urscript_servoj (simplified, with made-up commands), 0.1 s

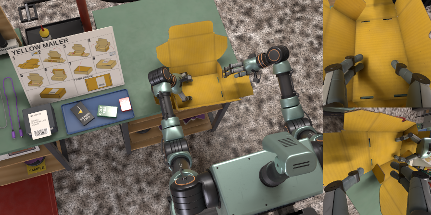R joints 22 10 89 50 -98 -72, 555 -154 926, 14 63 -76, 8 76 65, 59, tips 0 -39 145, 12 38 147, -12 38 146. L joints 31 -8 65 30 -97 -6, 563 34 863, -6 -59 -80, -97 21 -8, 64, tips 0 41 146, 12 -39 147, -12 -39 147. Torso joints 751. Base. Camera -61 409 2583, 31 -13 -94, -28 -96 4
right: servoj([0.3860, 0.1800, 1.5493, 0.8718, -1.7120, -1.2624])
right: rq_move(135)
right: set_thumb([0.000, -0.039, 0.145])
right: set_index([0.012, 0.038, 0.147])
right: set_middle([-0.012, 0.038, 0.146])
left: servoj([0.5456, -0.1342, 1.1364, 0.5271, -1.6863, -0.1059])
left: rq_move(126)
left: set_thumb([0.000, 0.041, 0.146])
left: set_index([0.012, -0.039, 0.147])
left: set_middle([-0.012, -0.039, 0.147])
set_torso([0.751])
set_base([0.000, 0.000, 0.0000])

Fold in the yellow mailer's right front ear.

right: servoj([0.1514, 0.2548, 1.8607, 0.9079, -1.6297, -1.0019])
right: set_middle([-0.012, 0.039, 0.147])
left: servoj([0.5337, -0.1331, 1.1198, 0.5212, -1.6509, -0.1284])
left: rq_move(134)
left: set_thumb([0.000, 0.038, 0.146])
left: set_index([0.012, -0.040, 0.147])
left: set_middle([-0.012, -0.040, 0.147])
set_torso([0.750])
set_base([0.000, 0.000, -0.0002])
